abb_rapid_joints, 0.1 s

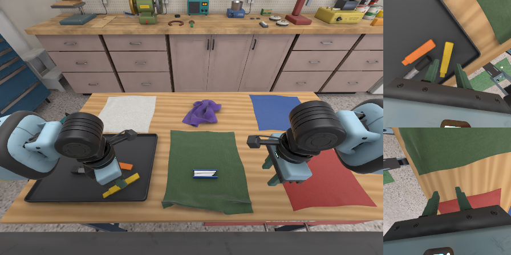R joints 98 57 -81 135 83 -94 -12, 348 -225 950, 0 -1 -100, 100 -1 0, 40. L joints 92 56 -80 134 78 -92 21, 351 218 919, 0 0 -100, -83 -56 0, 39. Torso joints 447. Base. Head 0 49. Camera 168 0 1359, 66 0 -75, 0 -100 0
T_ROB_R: MoveAbsJ [98.4,57.3,-80.6,135.2,83.5,-94.2,-12.3], vmax, fine, tool0;
T_ROB_R: g_MoveTo 39.8;
T_ROB_L: MoveAbsJ [92.5,55.8,-80.4,133.7,77.8,-92.4,20.5], vmax, fine, tool0;
T_ROB_L: g_MoveTo 39.3;
Set_torso [447.4];
Set_base [0.0,0.0,0.0];
Set_head [-0.1,48.7];

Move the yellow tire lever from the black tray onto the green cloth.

T_ROB_L: MoveAbsJ [91.8,57.3,-80.4,133.9,77.4,-91.7,20.4], vmax, fine, tool0;
Set_base [0.1,0.1,0.0];
